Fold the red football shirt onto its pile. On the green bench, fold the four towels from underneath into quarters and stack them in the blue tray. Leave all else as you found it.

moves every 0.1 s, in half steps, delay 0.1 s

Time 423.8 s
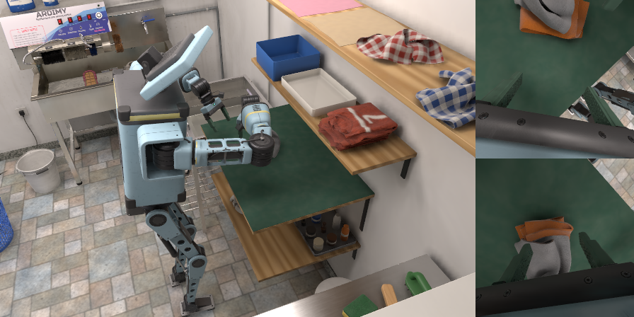C539 R498772611496599514407491536076e509720528 L467776651544585471446499416101e388721720

R506494400492482494500
R508496400492480494500e499482412
R508496400492480494500
R508494400492482494497
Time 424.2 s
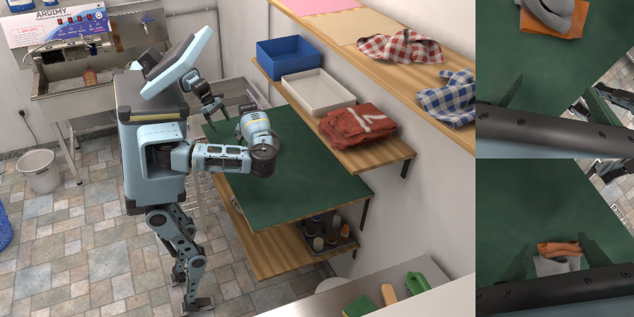C539 R499770590501600509403499524073e509717509 L467776651544585471446499416101e388721720

R508496400492482492500
R511496401492482492500
R511498403494482493500
R513500403495482495496
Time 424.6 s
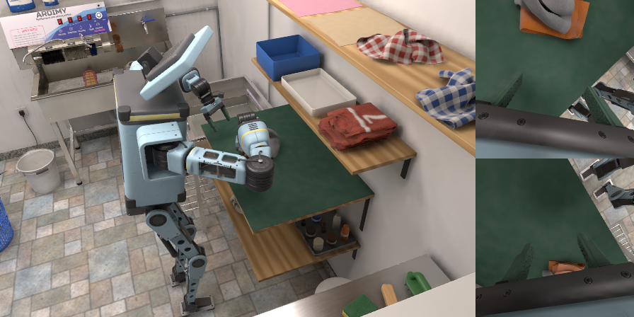C539 R500769568506600504401506510070e505714490 L467776651544585471446499416101e388721720

R515502402495482497500e452488406
R515504402496482501500e444488406
R517504404498482500500e437492410
R517506404498482500496e430496415
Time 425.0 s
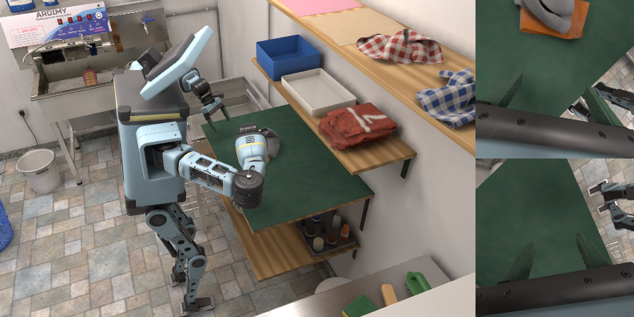C539 R503769547508600503400508496066e495712469 L467776651544585471446500416101e388721720

R517506404498482500500e425496423
R518506408498482500500e425494431
R514508425498486500500
R510504446498490498500
